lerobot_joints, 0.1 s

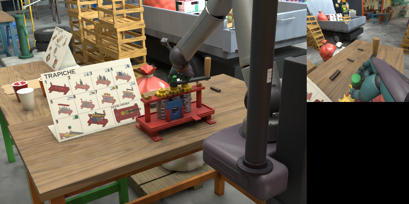R joints 8 26 16 112 83 -38 -4, 613 -44 219, 63 13 -76, 23 -97 2, 26, tips 15 18 124, 15 75 125, 6 43 74, -10 41 65, -21 40 59. Torso joints 740. Base. Camera -626 759 707, 81 -46 -37, -51 -86 -5
{"j1.pos": 7.7, "j2.pos": 25.8, "j3.pos": 15.5, "j4.pos": 112.4, "j5.pos": 82.5, "j6.pos": -38.1, "j7.pos": -4.1, "grip.pos": 27, "thumb_x.pos": 14.9, "thumb_y.pos": 18.2, "thumb_z.pos": 124.0, "index_x.pos": 15.2, "index_y.pos": 75.3, "index_z.pos": 125.3, "middle_x.pos": 6.3, "middle_y.pos": 43.3, "middle_z.pos": 73.9, "ring_x.pos": -9.8, "ring_y.pos": 40.6, "ring_z.pos": 65.0, "little_x.pos": -21.5, "little_y.pos": 39.6, "little_z.pos": 58.6, "t1.pos": 740.1, "forward.pos": 0.0, "left.pos": 0.0, "turn_left.pos": 0.0}

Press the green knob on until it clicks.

{"j1.pos": 8.0, "j2.pos": 24.9, "j3.pos": 15.7, "j4.pos": 112.3, "j5.pos": 84.0, "j6.pos": -37.9, "j7.pos": -5.8, "grip.pos": 27, "thumb_x.pos": 15.0, "thumb_y.pos": 18.2, "thumb_z.pos": 124.0, "index_x.pos": 15.2, "index_y.pos": 75.1, "index_z.pos": 125.3, "middle_x.pos": 6.3, "middle_y.pos": 43.3, "middle_z.pos": 74.0, "ring_x.pos": -9.8, "ring_y.pos": 40.6, "ring_z.pos": 65.6, "little_x.pos": -20.9, "little_y.pos": 39.7, "little_z.pos": 58.9, "t1.pos": 740.1, "forward.pos": 0.0, "left.pos": 0.2, "turn_left.pos": 0.0}
